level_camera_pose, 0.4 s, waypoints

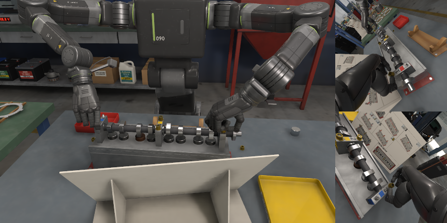R -235 421 641, 0 100 1, 34 1 -94, 9, tips 18 30 106, 18 64 107, 6 44 74, -10 41 66, -22 39 60. L 154 421 591, 0 100 1, 99 0 -17, 9, tips 18 -30 106, 18 -64 108, 7 -44 74, -10 -40 66, -21 -39 59. Base. Camera 582, -1 50 86, 100 2 0
R441605410500600501534501406009t500500500i500500500m500500500r500500500l500500500 L538605398500600501599500483009t500500500i500500500m500500500r500500500l500500500 B500500500

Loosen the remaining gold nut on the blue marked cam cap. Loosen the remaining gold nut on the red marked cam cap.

R441605410500600500454500411009m500500499 L538605398501600500555500416010i501500500l501500499
